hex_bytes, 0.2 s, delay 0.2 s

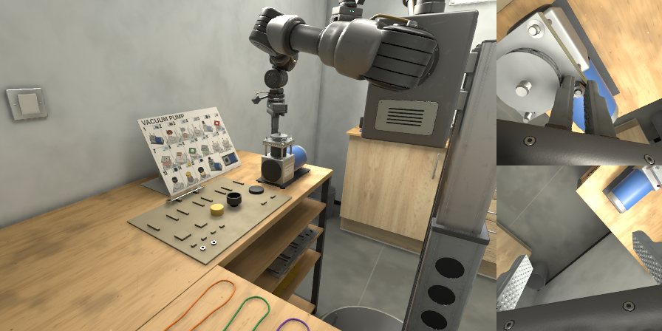R 376 -88 1180, -1 100 0, -91 -1 -41, 110. L 107 250 1094, 0 100 0, -16 0 99, 12. Base. Camera 444, 0 34 94, 100 0 0

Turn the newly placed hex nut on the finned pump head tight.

8008008008008008000007F981B8018007FBDBDECB800800800
